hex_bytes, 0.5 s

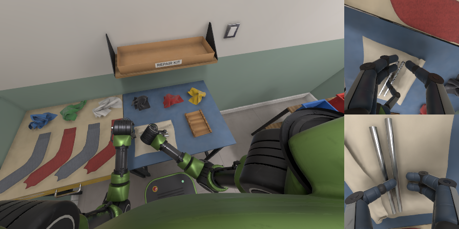R -119 814 312, 0 100 1, 8 1 -100, 18, tips 0 -18 129, 12 17 131, -12 17 130. L -255 741 311, 0 100 0, -43 0 90, 14, tips 0 16 145, 12 -15 146, -12 -15 147. Base. Camera 1604, 0 85 53, 100 0 0

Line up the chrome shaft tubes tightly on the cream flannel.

7FF895809800800800DB6800800800800800800800800800800800800800800800E2E800800800800800800800800800800800800
